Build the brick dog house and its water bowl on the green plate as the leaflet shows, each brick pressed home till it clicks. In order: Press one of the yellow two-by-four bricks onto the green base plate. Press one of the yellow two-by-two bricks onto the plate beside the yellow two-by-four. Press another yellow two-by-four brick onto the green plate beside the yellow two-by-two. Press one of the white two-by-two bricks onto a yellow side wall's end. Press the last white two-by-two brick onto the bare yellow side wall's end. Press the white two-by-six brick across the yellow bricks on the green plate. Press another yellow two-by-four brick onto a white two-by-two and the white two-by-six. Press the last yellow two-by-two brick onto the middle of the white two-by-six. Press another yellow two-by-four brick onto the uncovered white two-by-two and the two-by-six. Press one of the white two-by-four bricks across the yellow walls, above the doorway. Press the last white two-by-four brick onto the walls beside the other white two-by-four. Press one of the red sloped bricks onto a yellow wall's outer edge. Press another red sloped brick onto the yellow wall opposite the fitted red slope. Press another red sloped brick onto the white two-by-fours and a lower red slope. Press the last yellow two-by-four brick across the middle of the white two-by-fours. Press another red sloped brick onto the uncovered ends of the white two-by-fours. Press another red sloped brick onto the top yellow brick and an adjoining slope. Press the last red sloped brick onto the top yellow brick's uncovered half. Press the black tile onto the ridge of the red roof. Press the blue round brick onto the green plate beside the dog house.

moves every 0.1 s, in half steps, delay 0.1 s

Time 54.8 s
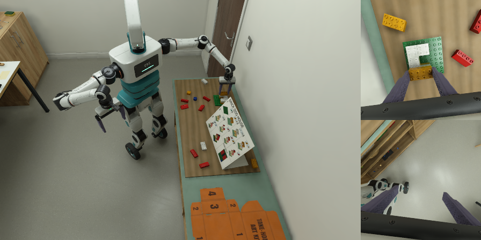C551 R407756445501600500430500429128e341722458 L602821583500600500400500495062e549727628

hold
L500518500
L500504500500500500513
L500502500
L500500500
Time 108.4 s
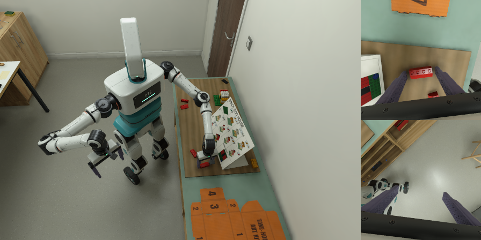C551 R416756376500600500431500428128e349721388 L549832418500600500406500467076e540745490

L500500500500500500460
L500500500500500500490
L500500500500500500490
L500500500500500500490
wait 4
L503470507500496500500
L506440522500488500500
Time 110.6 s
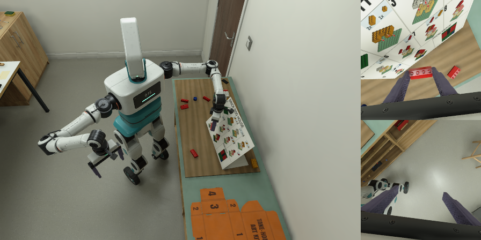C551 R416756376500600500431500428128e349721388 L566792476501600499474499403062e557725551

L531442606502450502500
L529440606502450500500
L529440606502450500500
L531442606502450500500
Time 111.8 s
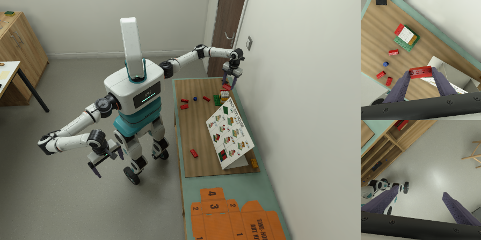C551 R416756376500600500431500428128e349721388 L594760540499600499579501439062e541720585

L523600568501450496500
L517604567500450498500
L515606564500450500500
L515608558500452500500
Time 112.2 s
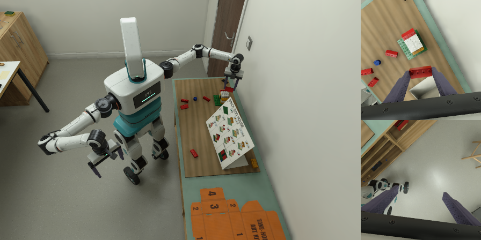C551 R416756376500600500431500428128e349721388 L601781554500600500596500474062e536722591

L508610538500462498500
L505610517500474498500
L501588504500486498500
L500558500
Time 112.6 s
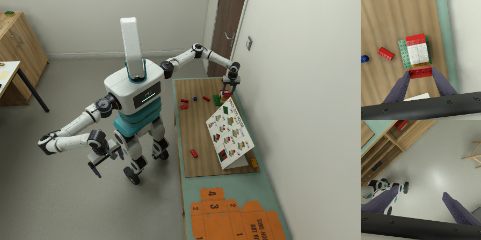C551 R416756376500600500431500428128e349721388 L603808563500600500600500504062e536723591

L500530500
L500512500
L500504498
hold
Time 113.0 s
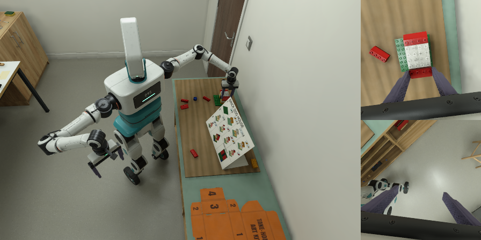C551 R416756376500600500431500428128e349721388 L603814563500600500600500505062e537724590

hold
hold
L500498502
L499496504
L499498504
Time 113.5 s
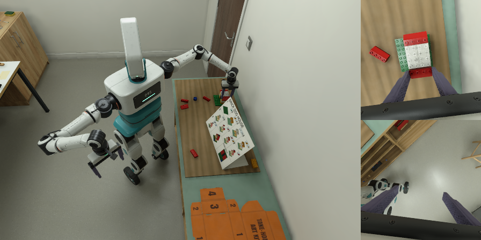C551 R416756376500600500431500428128e349721388 L603813563500600500600500505062e536724590

L500502500
L500504502
L500504502
L500504502
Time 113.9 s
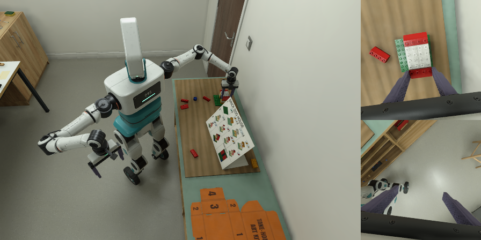C551 R416756376500600500431500428128e349721388 L603814564500600500600500505062e537724590

L500504500
L500510500
L500514500
L500520500
L500522500
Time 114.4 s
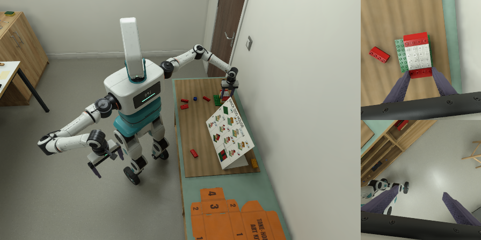C551 R415756376500600500431500428128e349721388 L603814564501600500600499505062e537724590

L500520500
hold
hold
L500526500
L500534500
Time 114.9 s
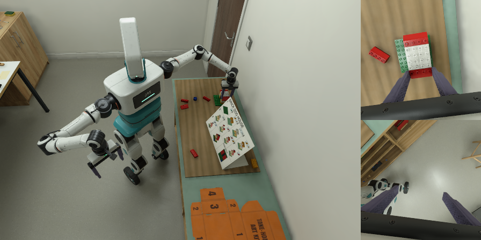C551 R415756376500600500431500428128e349721388 L603815564500600500600500505062e537724590

L500540500
L500544500
hold
L500542502
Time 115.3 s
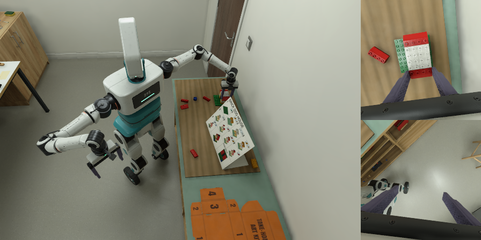C551 R415756376501600500431500428128e349721388 L603815564501600500600499505063e537724589

hold
hold
L500522500
L500506500500500502513
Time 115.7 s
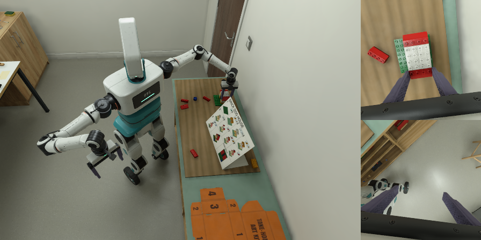C551 R415756376500600500431500428128e349721388 L603815564501600500600499505062e537724590

L500502500
hold
hold
hold
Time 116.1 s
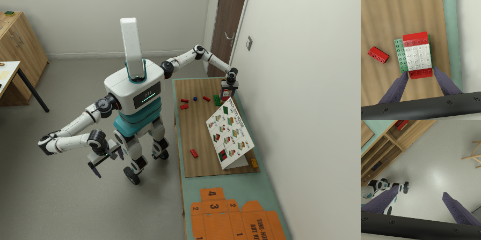C551 R416756376500600500431500428128e349722388 L603816564500600500600500505075e537724590

hold
L498494500
L498470498
L491444494500502500506
L462440476500508500500
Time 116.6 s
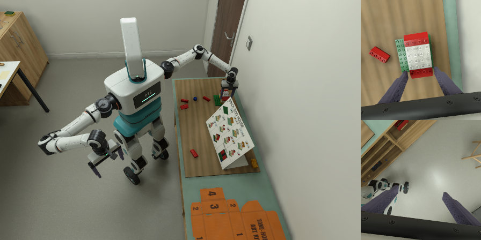C551 R416756376500600500431500428128e349721388 L603811563500600500600500505075e535723592

L432452455500516500500
L412478443500522500500
L402504439500524502500
L399518436500524502500e478498516
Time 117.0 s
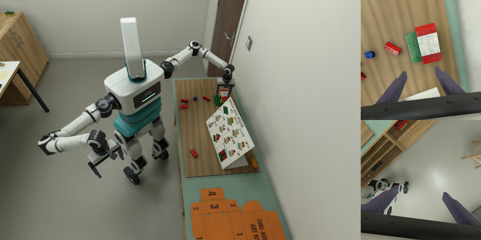C551 R416756376500600500431500428128e349721388 L590803555501600500600499494081e529720597

L399520434500524502500
L399518434500524502500
L399518436500524502500
L401518437500522502500
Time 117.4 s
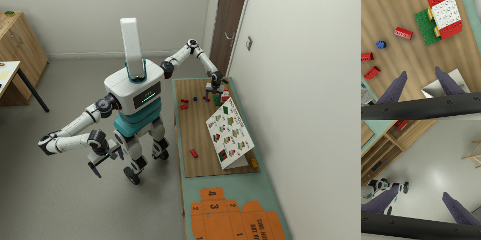C551 R416756376500600500431500428128e349722388 L565807539501600501596499474081e525719600

L401518435500522502500
L404518429500524502500
L414518423500524502500
L433518409500524502500
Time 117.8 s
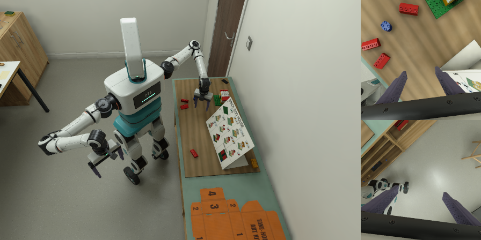C551 R416756376500600500431500428128e349722388 L543811524501600501590500457081e534722593

L454518395498524502500
L476518387500524502500e582544390
L491518384500524502500e570538376
L498516381498524500500e554534376
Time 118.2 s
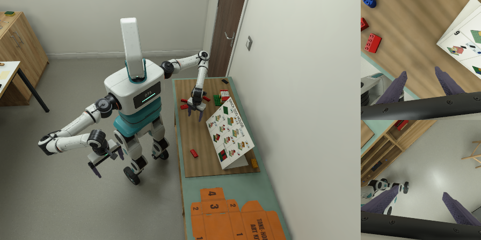C551 R416756376500600500431500428128e349722388 L535814504500600500582500443081e547730576

L495518383498522500500e539530377
L496516381498522500500e527528379
L496516381500524502500e515526378
L495516383498524502500
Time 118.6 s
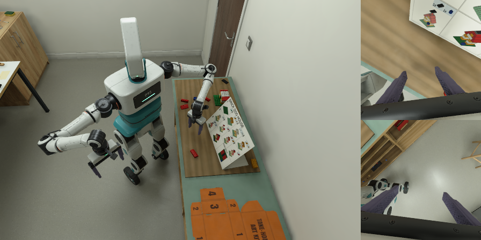C551 R416756376500600500431500428128e349721388 L534819475500600501569501428081e557739541

L497516383498524500500
L497518383498524500500
L498520391498522500500
L498524422496516497500
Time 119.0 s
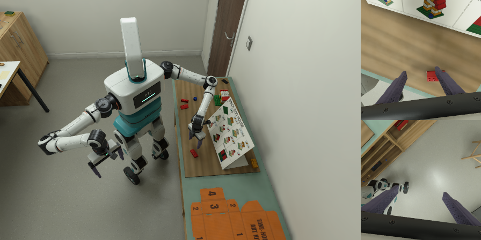C551 R416756376500600500431500428128e349721388 L533823449499600501555502416081e554743517

L499524455496508497500
L502516482498504500500
hold
hold
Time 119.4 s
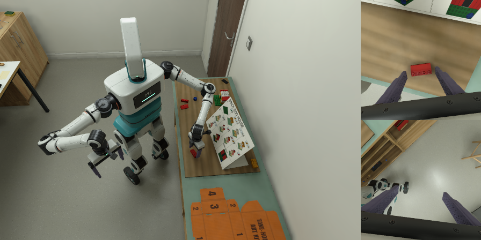C551 R416756376500600500431500428128e349721388 L533826440500600501550501413081e552745511

hold
L500512500
L500524500
L500524500
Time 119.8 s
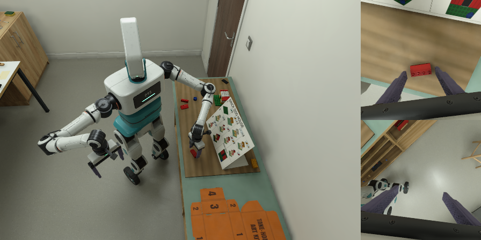C551 R416756376500600500431500428128e349721388 L533827440500600500550500413081e552745511

L502518500498500500460
L500512500498500500460
L500506500500500500460
L500500500500500500460
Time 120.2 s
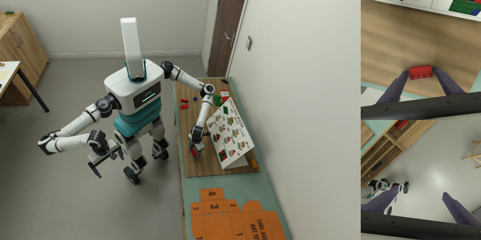C551 R416756376500600500431500428128e349721388 L533832440500600500550500413063e551747511

L500500500500500500490
L500500500500500500490
L500500500500500500490
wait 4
L505476517500506500500
L510454539500516500500
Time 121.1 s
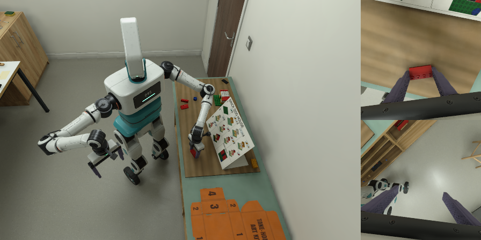C551 R416756376500600500431500428128e349721388 L533832440500600500550500413062e551747512

L520448570500530500500
L527452597502540500500e528458593
L529456610502546500500e521456606
L528458612502548500500
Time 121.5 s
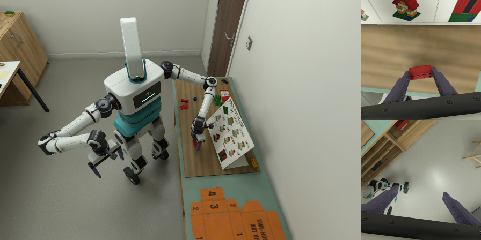C551 R416756376500600500431500428128e349721388 L538820458500600499526499404062e557737533

L528460612502546500500
L530458612502546500500
L530458612502548500500
L530460612502548502500
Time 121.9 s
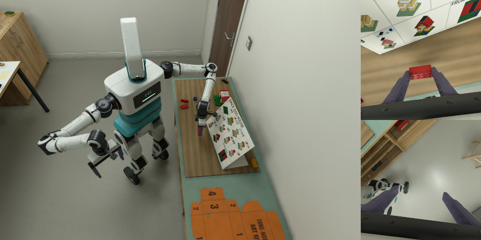C551 R416756376500600500431500428128e349721388 L544811483500600499490499400062e555730560

L532460611502548500500
L537462610502546500500
L545470607502546500500
L556478605502548500500
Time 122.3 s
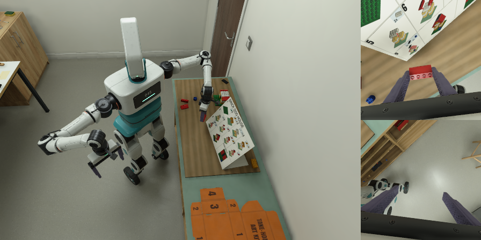C551 R416756376500600500431500428128e349721388 L551803504500600499460499408062e546726579

L567488600502548500500
L574494595500548500500
L581498592500548498500
L584500591500548498500e477498522
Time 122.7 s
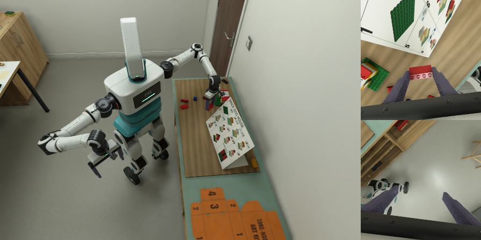C551 R416756376500600500431500428128e349721388 L567800529499600499427499432062e531722595

L582500590502548498500e487504516
L582500590502548498500e493504507
L584500591500548498500
L582504590500548498500
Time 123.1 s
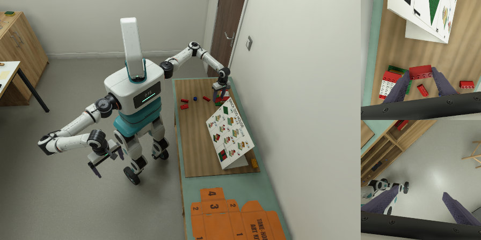C551 R416756376500600500431500428128e349721388 L583799546499600500409499458062e529722597

L580514586502548498500
L572526576502544498500
L545538548500526498500
L519542518
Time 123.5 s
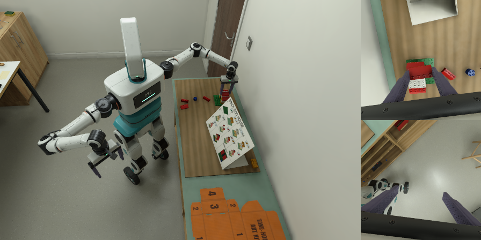C551 R416756376500600500431500428128e349721388 L600802565499600499400499491062e533723594

L506530501502502498500
L500516500
hold
L500502498
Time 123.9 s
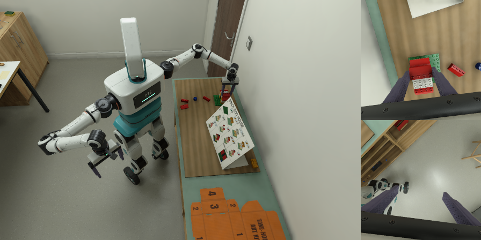C551 R416756376500600500431500428128e349721388 L603809568500600500400500495062e534723592

L500500498
hold
hold
L500502500
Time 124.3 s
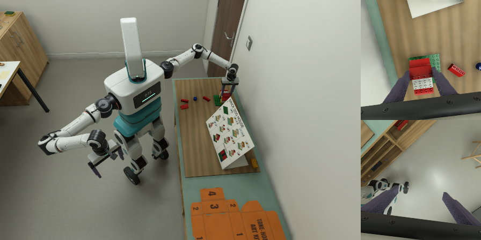C551 R416756376500600500431500428128e349721388 L603809568500600500400500495062e535723592

L500506500500502500500
L500508498
hold
L500504500
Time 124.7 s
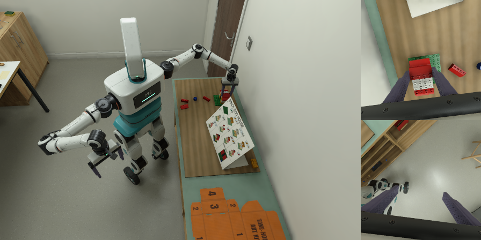C551 R416756376500600500431500428128e349721388 L603810568500600500400500496062e535723592

L502506500
L500514500
L500524500
L500534500500500500500
L500542500
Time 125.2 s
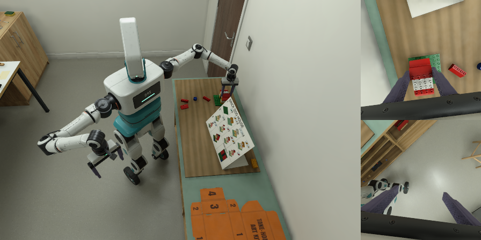C551 R415756376500600500431500428128e349721388 L603811568500600500400500495062e535723592

L500540500
hold
hold
hold
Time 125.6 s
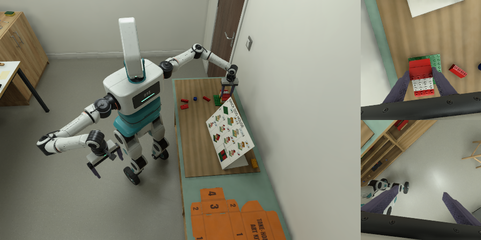C551 R415756376501600500431500428128e349721388 L603811568501600500400501495063e535723591

L500520500
L500506500500500502513
L500502500
hold
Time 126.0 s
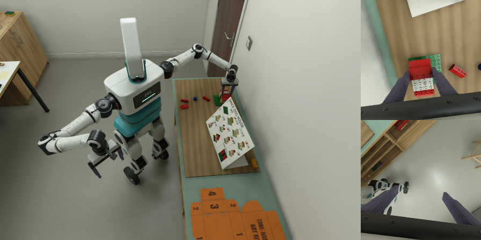C551 R416756376500600500431500428128e349722388 L603811568500600500400500495062e535723592

hold
hold
hold
L498494500
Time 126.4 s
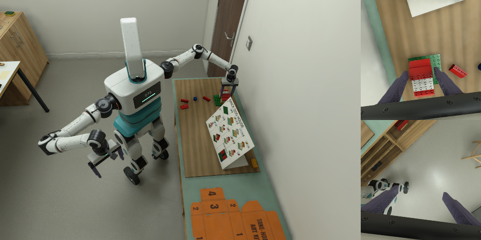C551 R416756376500600500431500428128e349722388 L603812568500600500400500495075e535723592

L498470502
L499444506500494500506
L494422521498470500500
L488408538496446499500e467496530
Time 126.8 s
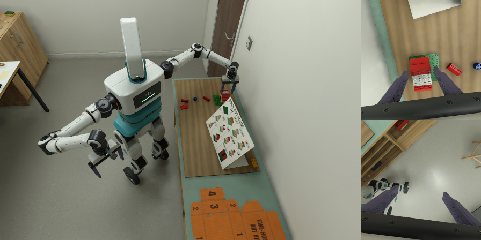C551 R416756376500600500431500428128e349721388 L603803569500600500400500490076e534723593

L483406552496434499500e463500529
L482410558498432500500e466502526
L482412560498432500500
L481412561498432500500
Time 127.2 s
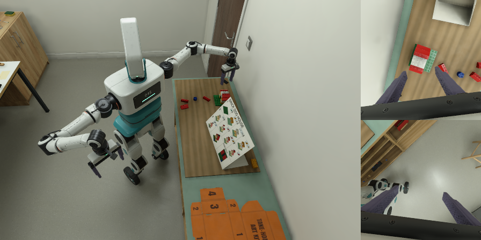C551 R416756376500600500431500428128e349722388 L599782580502600498417500444081e526722599

L482412560498434498500
L484418556498438498500
L487438544498452498500
L492460527500468500500
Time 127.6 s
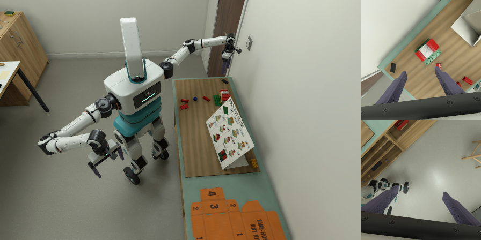C551 R416756376500600500431500428128e349721388 L595762594506600497456500410081e521721602

L497480514502484500500
hold
hold
hold
hold
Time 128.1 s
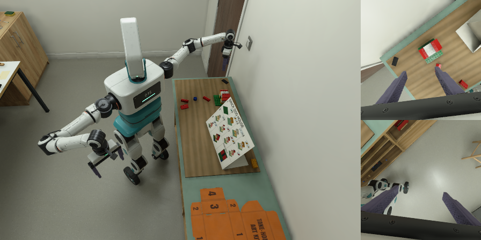C551 R416756376500600500431500428128e349721388 L594760595506600498463500407081e521721602

hold
L502500498
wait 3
B500500497
B500500489
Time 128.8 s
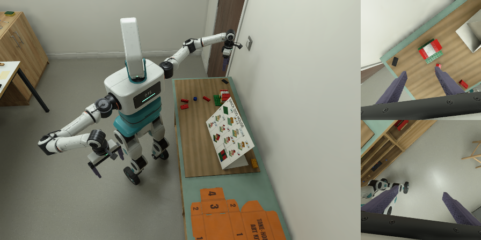C551 R416756376500600500431500428128e349721388 L595760595506600498462500407081e522721602

B500500477
R498500500 L500500498 B500500464
L501500496 B500500453
B500500444
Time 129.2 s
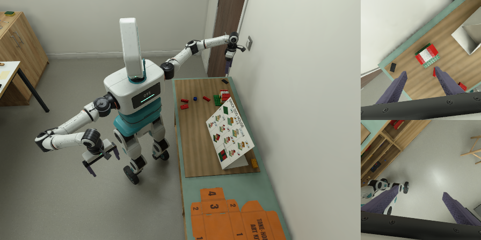C551 R407756377500600500426500433128e342721394 L601760584505600497456500410081e528721596

L500500498 B500500437
R498500500 L500500498 B500500431
B500500427
B500500425
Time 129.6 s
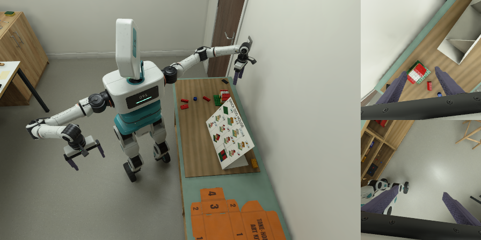C551 R384756384500600500415500448128e323721413 L613760550505600497440500420081e545721575

L500500500 B500500425
B500500427
B500500432
B500500438
